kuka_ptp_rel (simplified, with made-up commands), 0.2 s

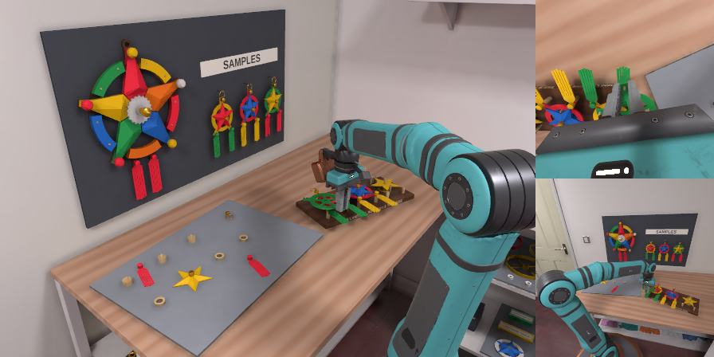R joints 55 -16 122 0 74 -29, 303 -343 96, 1 0 -100, 43 90 1, 13. Camera 85 719 708, 36 -82 -44, -92 -39 -1

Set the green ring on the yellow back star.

PTP_REL {A1 3.84, A2 2.13, A3 -1.72, A4 0.01, A5 -0.51, A6 4.02}
GRIP(9.5)
